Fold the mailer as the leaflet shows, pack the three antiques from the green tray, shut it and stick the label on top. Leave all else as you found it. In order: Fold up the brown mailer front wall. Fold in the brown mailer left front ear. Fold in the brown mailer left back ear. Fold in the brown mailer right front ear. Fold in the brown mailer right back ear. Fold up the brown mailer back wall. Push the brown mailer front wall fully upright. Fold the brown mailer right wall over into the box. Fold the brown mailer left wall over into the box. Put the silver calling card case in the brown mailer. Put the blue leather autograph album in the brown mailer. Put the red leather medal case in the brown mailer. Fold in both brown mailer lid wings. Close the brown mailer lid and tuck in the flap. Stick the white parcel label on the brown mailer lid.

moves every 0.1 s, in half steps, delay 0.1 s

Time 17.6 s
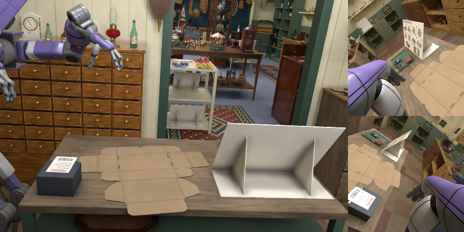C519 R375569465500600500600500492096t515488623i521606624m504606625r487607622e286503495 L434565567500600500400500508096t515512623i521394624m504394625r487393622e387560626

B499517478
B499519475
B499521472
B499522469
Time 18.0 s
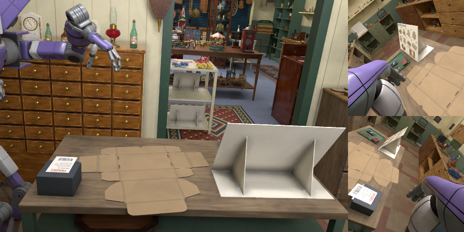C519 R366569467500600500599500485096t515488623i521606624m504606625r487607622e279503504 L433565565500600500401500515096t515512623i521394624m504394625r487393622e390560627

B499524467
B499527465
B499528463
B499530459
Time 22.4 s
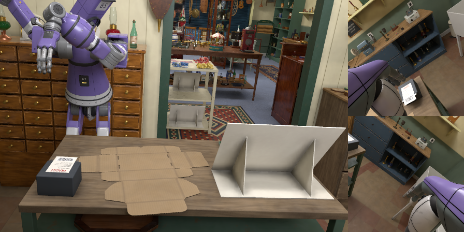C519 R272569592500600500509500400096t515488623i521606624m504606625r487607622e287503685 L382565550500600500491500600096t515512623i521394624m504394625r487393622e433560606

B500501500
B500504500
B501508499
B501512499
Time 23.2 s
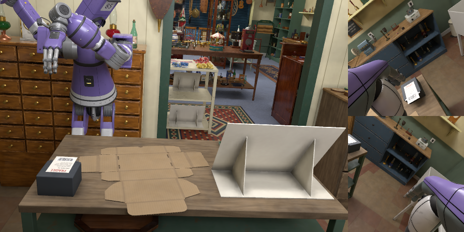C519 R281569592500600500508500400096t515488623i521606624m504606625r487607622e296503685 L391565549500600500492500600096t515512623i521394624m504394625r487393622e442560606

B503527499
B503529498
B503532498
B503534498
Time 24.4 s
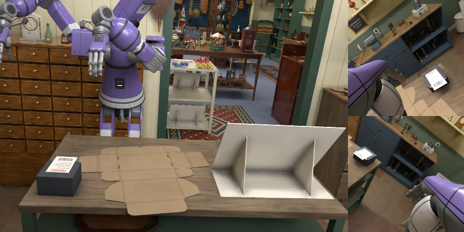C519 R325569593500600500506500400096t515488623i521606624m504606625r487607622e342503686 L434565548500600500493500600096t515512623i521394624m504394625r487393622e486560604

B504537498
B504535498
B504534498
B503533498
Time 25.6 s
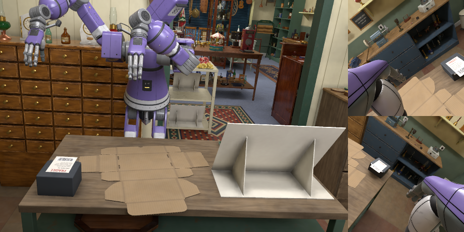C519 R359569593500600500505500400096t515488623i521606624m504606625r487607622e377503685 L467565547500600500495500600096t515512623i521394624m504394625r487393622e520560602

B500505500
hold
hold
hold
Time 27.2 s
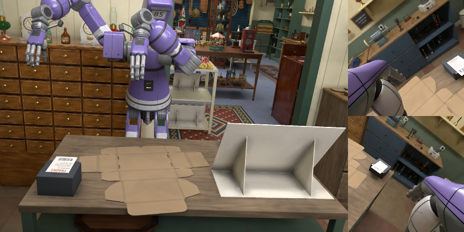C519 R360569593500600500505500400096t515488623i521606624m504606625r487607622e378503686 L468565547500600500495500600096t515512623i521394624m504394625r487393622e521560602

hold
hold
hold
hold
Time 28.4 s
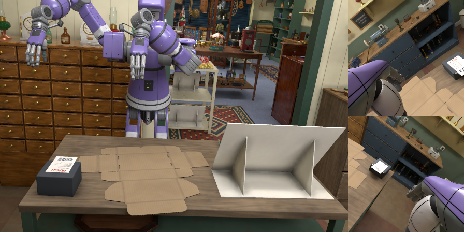C519 R360569593500600500505500400096t515488623i521606624m504606625r487607622e378503686 L468565547500600500495500600082t515512623i518395624m505436613r488427619e521560602

Lm501511470
Lr501503479
Lr500500492
Lr500500495
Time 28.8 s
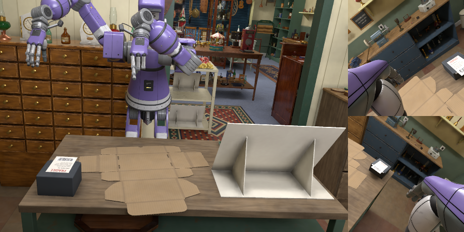C519 R360569593500600500505500400096t515488623i521606624m504606625r487607622e378503686 L468565547500600500495500600072t515512623i515395624m506456575r490460569e521560602

hold
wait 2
Rm500499500
Ri498500500m500488501r500494501
Ri496500500m500457488r500467498
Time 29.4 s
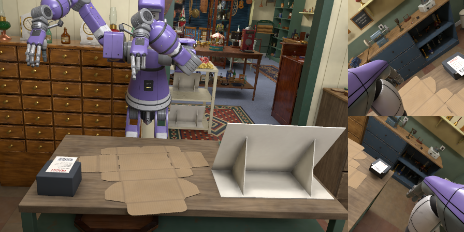C519 R360569593500600500505500400096t515488623i521606624m504604626r487606622e378503686 L468565547500600500495500600072t515512623i515395624m506456575r490460566e521560602

Ri495500500m502442464r502438474
Rm502455454r502444453
Ri498500500m502479464r504469449
Rr502492471
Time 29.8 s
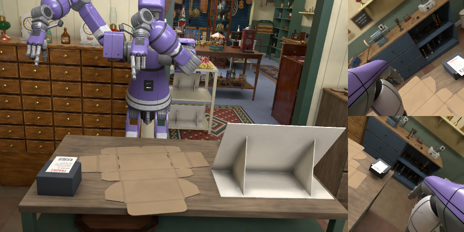C519 R360569593500600500505500400072t515488623i516604624m506545582r490541579e378503686 L468565547500600500495500600072t515512623i515395624m506456575r490460566e521560602

Rm500498493r500498491
Rm500499496r500500495
hold
hold
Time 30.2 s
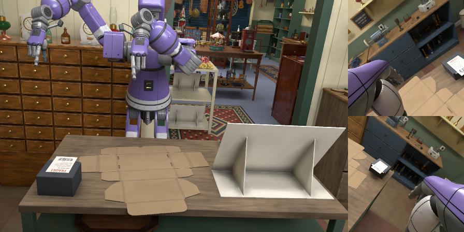C519 R360569593500600500505500400072t515488623i516605624m506543575r490540567e378503686 L468565547500600500495500600072t515512623i515395624m506456575r490460566e521560602

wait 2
R500502498
R502504494496498498500
R505506486492496496500
R505510480490496493500
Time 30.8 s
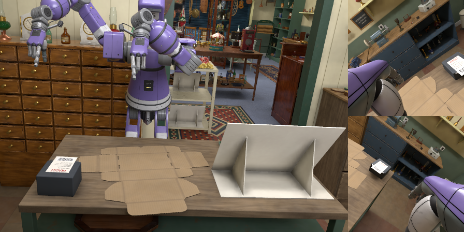C519 R360569592501600498506498400072t515488623i516605624m506543575r490541566e376504686 L468565547500600500495500600072t515512623i515395624m506456575r490460566e521560602

R507514472486494491500e474520495
R512518465483492489500e468528492
R514518459479492489500e462536492
R516520455475494487500e456546492
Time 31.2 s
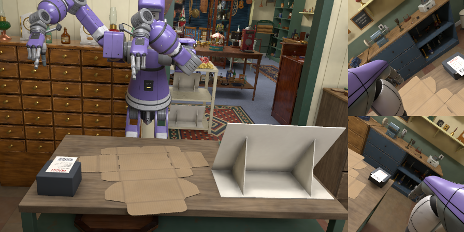C519 R363572585508599488510487401072t515488623i516605624m506543575r490541566e369510684 L468565547500600500495500600072t515512623i515395624m506456575r490460566e521560602

R519520451473494485500e452552490
R521524445471496484500
R521524441471498484500
R523526441471500482500e451578477
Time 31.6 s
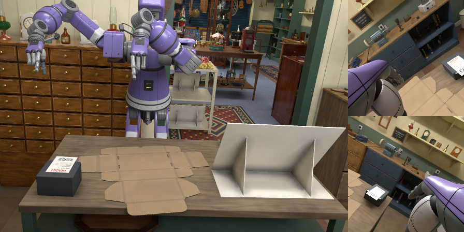C519 R367577573519593469511466407072t515488623i516605624m506543575r490541566e359523681 L468565547500600500495500600072t515512623i515395624m506456575r490460566e521560602

R525526439471504480500e455582474
R527530437471508478500e457592470
R531534436473512479500
R535540438479514481500
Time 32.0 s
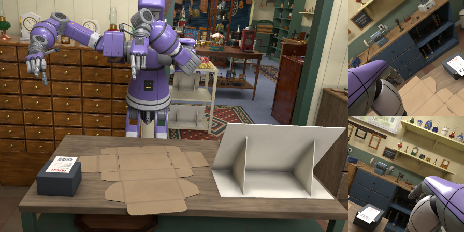C519 R373582559531581450502447415072t515488623i516606624m506543575r490541566e350542674 L468565547500600500495500600072t515512623i515395624m506456575r490460566e521559602

R541546438483516481500
R547550442489516479500e488614453
R555556445495516480500e499620448
R565560449501514482500e513618441
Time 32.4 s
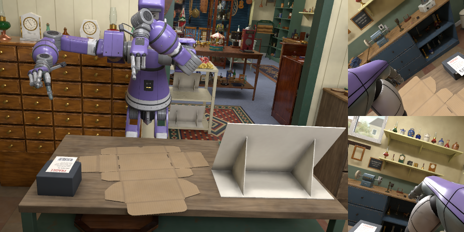C519 R382592546536570438484439422072t515488623i516606624m506543575r490541566e348566664 L468565547500600500495500600072t515512623i515395624m506456575r490460566e521560602

R572558454507516482500e525610437
R568558457515522483500e535604438
R560548457521528483500e546592432
R546538460525530489500e550574430
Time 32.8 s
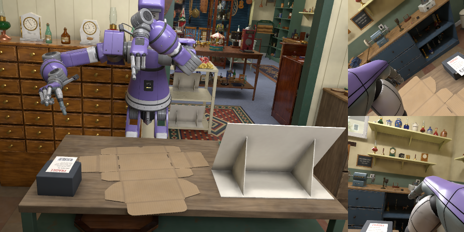C519 R397605536536570438465449421072t515488623i516606624m506543575r490541566e355588650 L468565547500600500495500600072t515512623i515395624m506456575r490460566e521560602

R542534468528526501500e556562431
R545540476533514520500e566558427
R543538482532498536500e565546435
R543538490530486542500e563540445
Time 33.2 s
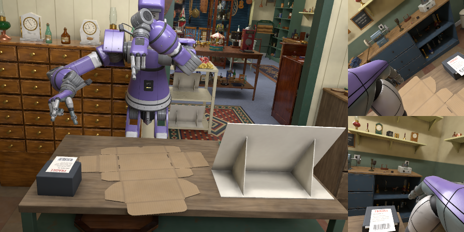C519 R406613530523584451457464417072t515488623i516606624m506543575r490541566e368600635 L468565547500600500495500600072t515512623i515395624m506456575r490460566e521560602

R540532496528480539500e558532455
R542530500528474537500e556526459
R544526504526472535500e554522463
R544524508524470531500e552518469
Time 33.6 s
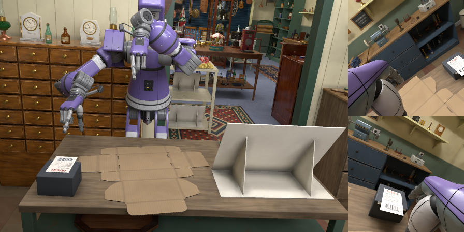C519 R415621530503596472481474406072t515488623i516606624m506543575r490541566e380606626 L468565547500600500495500600072t515512623i515395624m506456575r490460566e521560602

R542520510525470527500e549514472
R540516510523470523500e547512474
R538512510519472521500e543510478
R535510512517474519500e539506482
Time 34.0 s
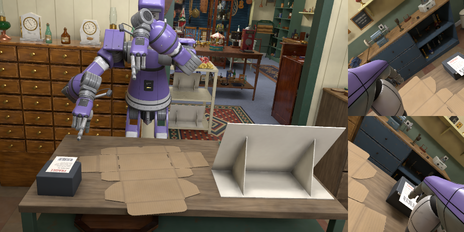C519 R423625533489599488506489401072t515488623i516606624m506543575r490541566e390609621 L468565547500600500495500600072t515512623i515395624m506456575r490460566e521560602

R531508512513476515500e533504486
R528506509511478511500e527504487
R520504507510484508500e521504489
R514502505508488506500e516502491
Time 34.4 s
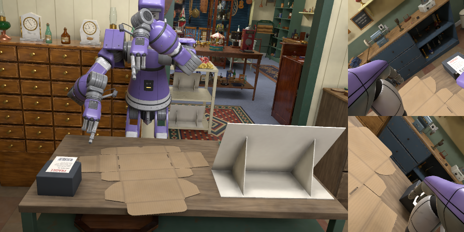C519 R429627536480598495523500403072t515488623i516606624m506543575r490541566e396610618 L468565547500600500495500600072t515512623i515395624m506456575r490460566e521560602

R510500503504492504500
R504500502
hold
hold
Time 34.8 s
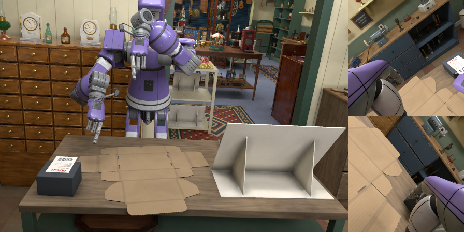C519 R430627536478597496528503404072t515488623i516606624m506543575r490541566e397610618 L468565547500600500495500600072t515512623i515395624m506456575r490460566e521560602

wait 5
L502502500
L508510496
L520526493
L535544488502500500500e520544499
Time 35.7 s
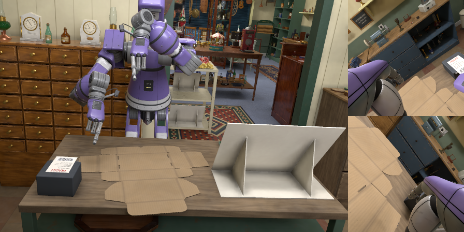C519 R430627536478597497528503404072t515488623i516606624m506543575r490541566e397610618 L470566547500600500495500600072t515512623i515395624m506456575r490460566e523562602

L551564485504500500500e530568504
L567582485e542582508
L583598488504500498500e553596519
L592606497504498496500e555600529
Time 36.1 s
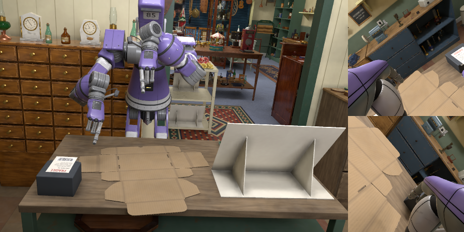C519 R430627536478597497528503404072t515488623i516606624m506543575r490541566e397610618 L482581544500600502495498600072t515512623i515395624m506456575r490460566e532579604

L602614505502496492500e558604541
L607616515503494488500e559602553
L609610528503492486500e557594561
L604598535503492484500e553582565
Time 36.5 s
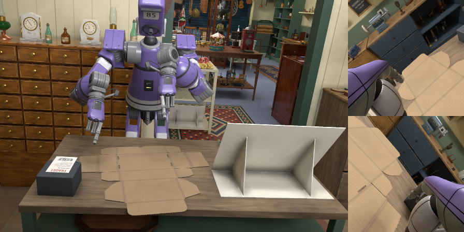C519 R430627536478597497528503404072t515488623i516606624m506543575r490541566e397610618 L504605546506600504491497600072t515512623i515395624m506456575r490460566e544601615

L596586539503494484500e547570564
L584572540503496484500e541556562
L566554537503496486500e531540552
L549536531503498488500e524526539
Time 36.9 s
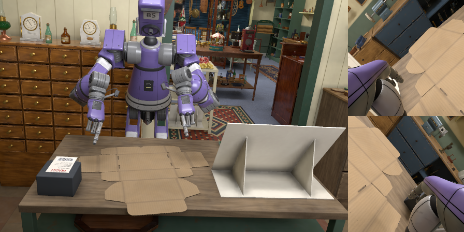C519 R430627536478597497528503404072t515488623i516606624m506543575r490541566e397610618 L524623554517598505487497599072t515512623i515395624m506456575r490460566e554613628

L531522520502498492500e515516525
L516510509
L504502502500500498500
hold
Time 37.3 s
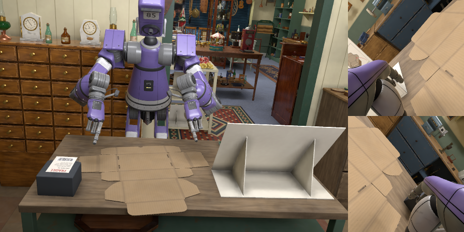C519 R430627536478597497528503404072t515488623i516606624m506543575r490541566e397610618 L530627558521598507486497599072t515512623i515395624m506456575r490460566e556615631

hold
hold
hold
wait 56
R503508490504500500500t500505501i500496501 L503510490502500500500t500495502i500511502
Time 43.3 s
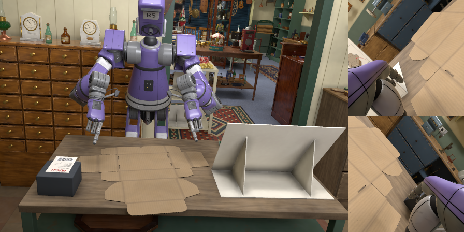C519 R430627536478597497528503404072t515488623i516606624m506543575r490541566e397610618 L530627558522597506486497599072t515512623i515395624m506456575r490460566e556615631

R505518480506500502500t500510501i500490501 L503518480506500500500t500490501i500516500
R505522476506500502500t500512501i500489501 L503522476506500500500t500489501i500516497
R505520476506500502500t500511500i499487497 L505520476506500500500t500489500i500512490
R505520478506500502500t500511494i499487489 L505520478506500500500t500490496i501512484
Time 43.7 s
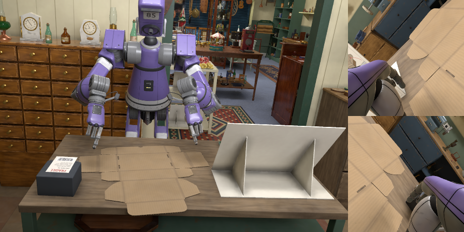C519 R431631532476597502528508404053t515500624i515592625m506543575r490541566e401608615 L531631554521597511486492599050t515501624i515414621m506456575r490460566e554614629

R505520476504500500500t500512487i501486483 L505520478504500502500t500489489i501511486
R505522476504500500500t500512483i501489486 L505522476504500502500t500488483i500503492
R505522478506500502500t501509487i501497492 L505522476506500500500t500490486i500503498
R505520478504500502500i500497498 L505522478506500500500t500495496
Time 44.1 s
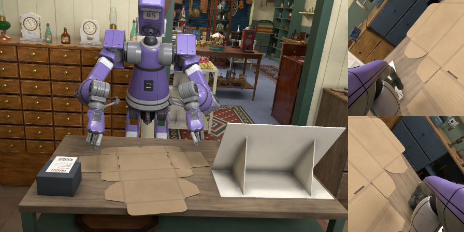C519 R432635527475597506528513405030t516515609i516577608m506543575r490541566e405606611 L532635549521597515486488598031t516485609i516423608m506456575r490460566e552613627

R503522478504500502500t500503498i500498500 L503522478504500500500t500498504i501507499m500500498r500500499
R503524482i500497500 L503522482502500500500t500500499i500501500m501500500r501500500
R503524484502500500500t500504500i501495499m500500498r500500499 L503524486502500500500t500498496
R505524488502500500500t500501500i500499500m500500499r500499500 L503524488t500499495m500500501r500500501
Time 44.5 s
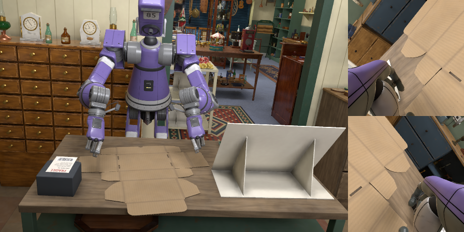C519 R433641523474596508527515405025t516518607i516574607m506543574r490541566e409604609 L533641545520596518486485598027t516483609i516426607m507456574r490460566e550613625

R503522490t500501500 L503524490t500498498
R502526492m500500501r500500501 L502526492500500500500
R502524494500500500500i500501500 L500526494
R500526496 L500526494
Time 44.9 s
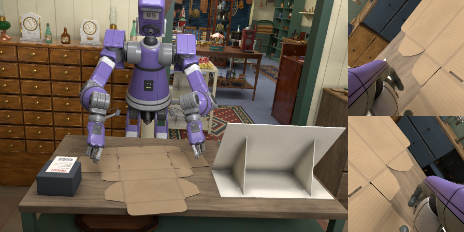C519 R434646522474596509527516405024t516519607i516574608m506543574r490540566e412604609 L533646543520596518486484598025t516481607i516426608m506456574r490460566e548613625

R500526494 L502524496
R500526494 L502524496
R502522494 L500522496
R502514498 L500516496
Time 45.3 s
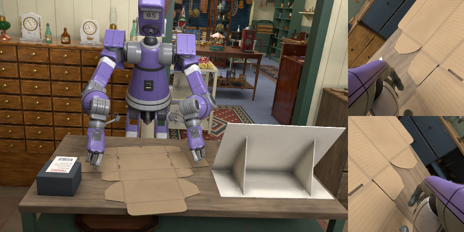C519 R434651520474596509527516405024t516519607i516574608m506543574r490540566e414604608 L533651542520596518486484598025t516481607i516426608m506456574r490460566e547614626

hold
hold
hold
R500510498 L500510500
R500520498 L500520500
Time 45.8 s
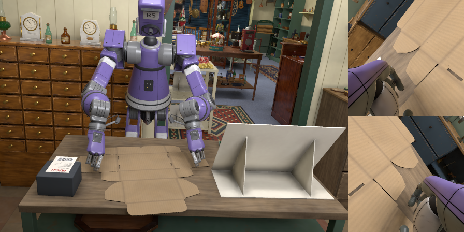C519 R434652520474596509527516405024t516519607i516574608m506543574r490540566e414604609 L534652542520596518486484598025t516481607i516426608m506456574r490460566e547615626

R500524500 L500524500
R500522502 L500522500
R500514508 L500514506
R497506514 L497506512
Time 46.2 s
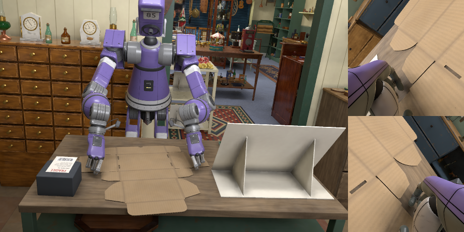C519 R434657520474596509527516405024t516519607i516574608m506543574r490540566e415606609 L534657542520596518486484598025t516481607i516426608m506456574r490460566e547616627

R495502516 L497500514
R495500518 L497500516
R496500530500504500500 L499500520500502500500
R496500542 L499500526500504500500
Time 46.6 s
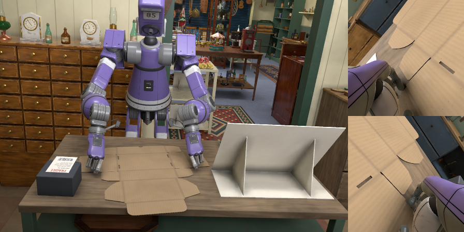C519 R433657524474596509527516405024t516519607i516575607m506543574r490540566e411610613 L533657545520596518486485598025t516481607i516425608m506456574r490460566e548618630

R494502548500504500500 L496502530502506500500
R493502550500506500500 L496502532502506500500
R496502548502506500500 L498502530500506500500
R496502548502506500500 L498502530500506500500
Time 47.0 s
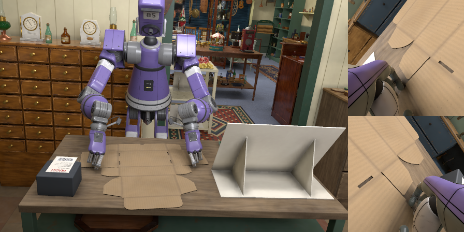C519 R432657534475596509523515404025t516519607i516575607m506543574r490540566e404616620 L532657551521596517490485598025t516481607i516425607m506456574r490460566e552621635

R494500548502506500500 L496502530502506500500
R494502548502506500500 L496502530502504500500
R494502548 L496502530502504500500i500501500
R494502548500504500500 L496502530500506500500
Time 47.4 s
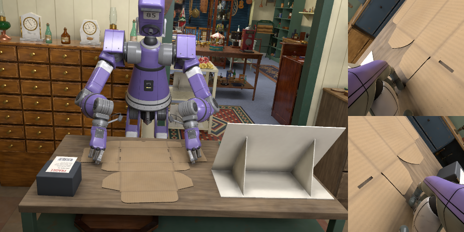C519 R431657545475596510519515403024t516519607i516575607m506543574r490540566e399621627 L532657558522596516494485599025t516481607i516425607m506456574r490460566e554622639

R493502550500506500500e475512529 L496502532500506500500e521502521
R496502548502506500500 L496502530502504500500
R496502548502506500500 L496502530502504500500
R494500548502506500500 L496502530500506500500i500500501
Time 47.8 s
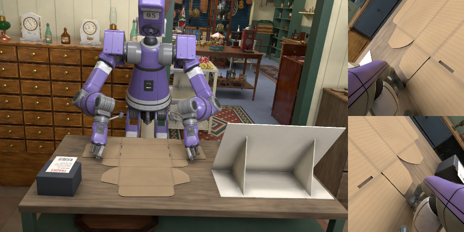C519 R430657555476596511516515402024t516519607i516575607m506543574r490540566e394623634 L531657564522596516498484599025t516481607i516426607m506456574r490460566e558623644

R494502548502506500500 L498502530500506500500
R494502542i500499501 L499502526502506500500
R497498516502502500500 L498500506
R501494488 L501494486
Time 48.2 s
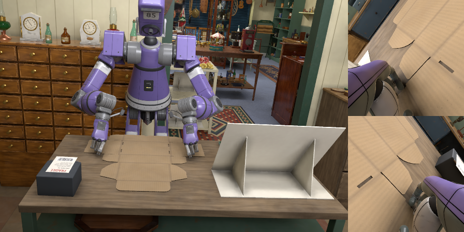C519 R428657564476596512512515402024t516519607i516574608m506543574r490540566e391625639 L530657570523596514502485599025t516481607i516426608m506456574r490460566e560624647

R501482482 L501482482
R500468492 L501468490
R500462500 L500462498
R500464500i500501500 L500464500
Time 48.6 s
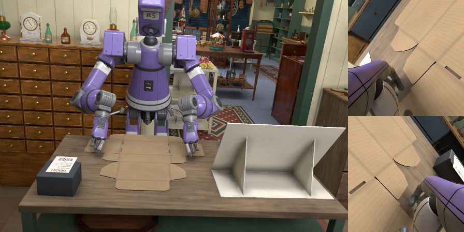C519 R429652562476596513512516402024t516519607i516574608m506543574r490540566e392623635 L531652567523596515502484599025t516481607i516426608m506456574r490460566e560622644

R500478498 L500478500
hold
hold
hold
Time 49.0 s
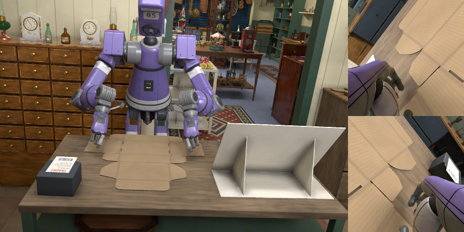C519 R429648562476596513512516402024t516519607i516575608m506543574r490540566e392623634 L531648567523596515502484599025t516481607i516426608m506456574r490460566e560621643

R514496505502486494500t499494502i499505501 L467498524488500501500
R528494509505472486500t499489510i499511510 L431496551478502501500
R533492514507464484500t499489512i499511512 L415496564472504501500
R533494514507464484500 L417496562472504501500
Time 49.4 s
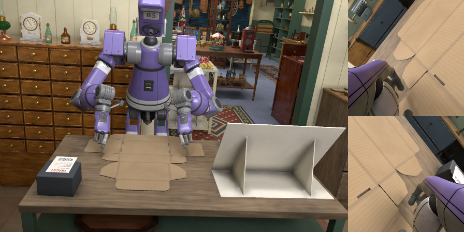C519 R434647564481597512530518406039t515510615i515585617m506543574r490540566e391622634 L519648575523597501503498600025t516481607i516426608m506456575r490460566e558626649

R533494512507466484500t499498504 L421498562474502503500
R533494512507466484500t500500501 L423498564474502503500
R533494512507466482500t500499500 L426502572472504501500e479526549
R533494512509466482500 L432506577470504500500e485522557
